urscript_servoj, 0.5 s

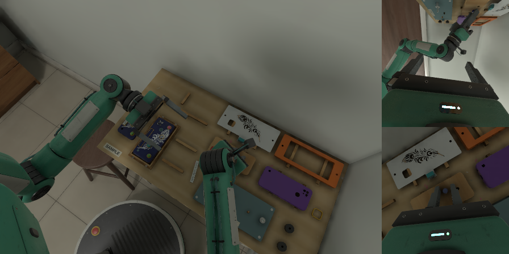R joints 34 6 -63 81 2 -73 -122, 625 46 36, 58 4 -81, 8 -100 1, 27. L joints -9 7 16 116 86 -86 -78, 450 187 199, 34 -92 -19, 94 32 13, 110. Torso joints 772. Base. Camera 365 -61 804, 21 34 -91, 84 -55 -1
servoj([0.5941, 0.1069, -1.0951, 1.4147, 0.0407, -1.2717, -2.1212]) # right
rq_move(193) # right
servoj([-0.1516, 0.1198, 0.2747, 2.0223, 1.5074, -1.4954, -1.3557]) # left
rq_move(0) # left
set_torso([0.772])
set_base([0.000, 0.000, 0.0000])

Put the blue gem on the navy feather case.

servoj([0.5955, 0.1053, -1.0952, 1.4050, 0.0413, -1.2635, -2.1218]) # right
